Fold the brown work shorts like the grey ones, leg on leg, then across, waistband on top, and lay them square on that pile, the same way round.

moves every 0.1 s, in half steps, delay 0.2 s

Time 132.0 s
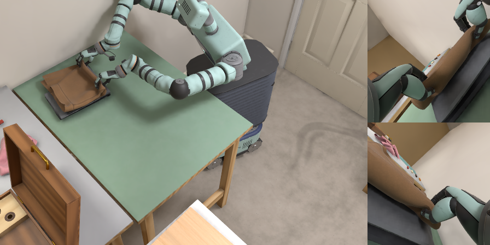C551 R370838604451585480421447467002t516534603i515549605m502547605e434790688 L398838568451585480579553533002t511464602i515450605m504449605e496806536

R504496500
R504496498
R504496498
hold
hold
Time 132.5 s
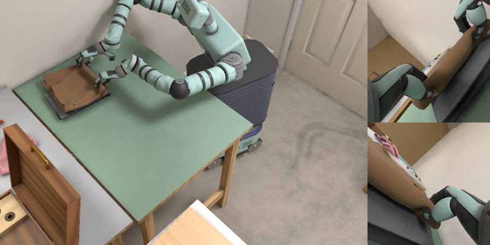C551 R370838604451585480421448468002t517534603i517549605m502547605e434790688 L398838568451585480579553533002t511464602i515450605m504449605e496806536

R506496503t500524488i500482492m502490495 L506498503t505478489i502519492m500511495
R508494505500500498500t498513495i500489496m501495498 L508496503500502498500t503490496i502511496m500506497
R508494505t497496501i502502500m501505500 L508496503502502498500t502506501i503500499m500498499
R508494505t497494501m500504500 L508494505t502509502i503499500m500499500
R507496507500500498500t496488500i502508500m500509499 L510496505500500498500t500514502i502493500m500493500
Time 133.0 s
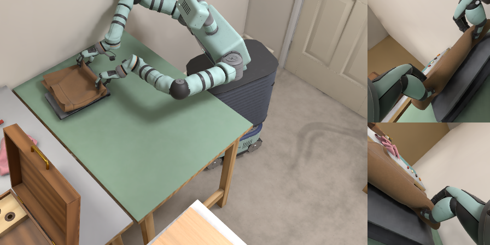C551 R371838604452586480421448468005t516532604i516550605m503549606e434789689 L399838569452586481579552532005t512466603i516449605m504449605e496806536

R507494507t497494500i502503500m500503499 L510496505t500509501i502496500m500497500
R508494505t498490500i501507500m500506500 L508494505500500498500t500512500i501492500m500493500
R508494503t500497500i500503500m500502500 L508494503t500502500i500498500m500498500
R508494503502500498500t501494500i499507500m500507500 L508496503502500498500t500504500i499495500m500494500
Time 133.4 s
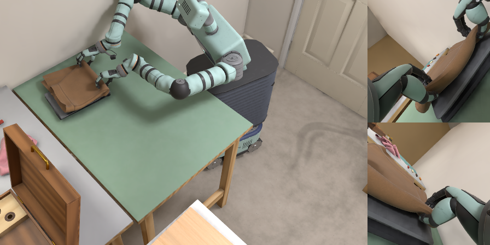C551 R372838606453586480420449468020t512523604i518555605m503555605e434789690 L400838570453586481580551532021t513478605i518444605m504445605e496806536

R508494505t501499500i499502500m500503500 L508496503t500500499i500498500m500497500
R508494505500500498500t500495500i500506500m500506500 L508494503t500504500i500494500m500494500
R508494505t500498500i500503500m500503500 L508494505500500498500t500502500i500498500m500498500
R508494505t500495500i500506500m500505500 L508494505t500505500i500495500m500495500
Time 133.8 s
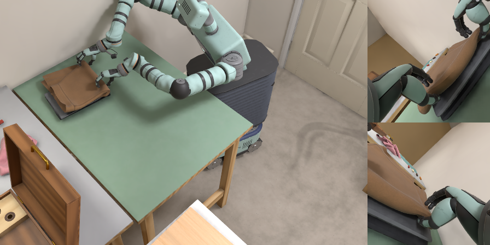C551 R373837606454587481420450467030t513518604i518560605m503561605e435788691 L401838570454587482580550533031t513482604i518439605m504439605e496805536

R508494503500500498500 L508494505
hold
Ri500501500
hold
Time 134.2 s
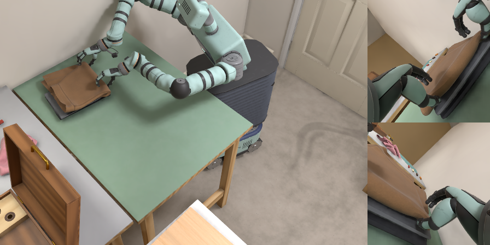C551 R374837607455587481419451467040t512513604i518566605m503566605e435787692 L402837571455587482581549533040t513487604i518434605m504434605e496805536

hold
R508494505502500498500t500499500m500501500 L508492503502500498500t500501500i500499500
R511490507t500498500i500501500m500502500 L512488505502500496500t500502500m500499500
R513486507502500496500 L515484507503500494500i500499500
R515484507505500494500t500498500i500502500m500502500 L517480510503500494500t500502500i500498500m500498500
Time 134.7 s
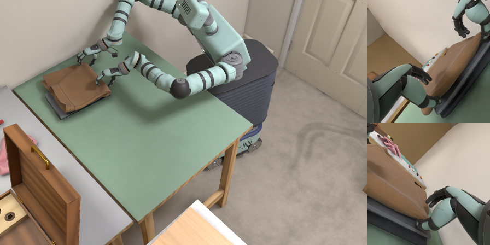C551 R375837608456588482419452467042t512512604i518567605m503567605e435787693 L403837572456588482581548533042t512488604i518433605m504433605e497804535

R513480507505500494500 L515478507503500492500
R511478507503502492500t500498500i500503500m500502500 L514478505503498490500t500502500i500497500m500497500
R510476505503502490500i500502500 L512472501505498490500t500502500e501478506
R508472503505500490500t500498500i500502500m500502500 L512468499505500488500t500502500
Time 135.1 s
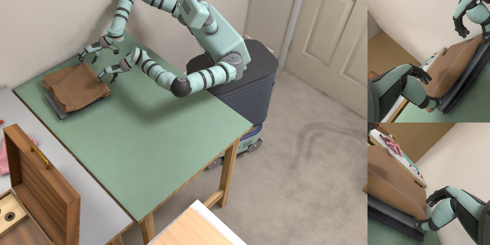C551 R377833609460590484417456466046t512510604i518569605m503569605e437784694 L406833573461591484584542534046t512490604i518431605m504431605e497801536

R506466501505498490500t500497500i500502500m500502500 L513466495505498486500t500503500i500498500m500498500
R506466501505500488500m500502500 L513464491505498486500m500498500
R504462500505500486500t500497500i500503500m500503500 L513462489505498486500t500504500i500497500m500497500
R504462500505500486500 L513460487507498485500t500502500
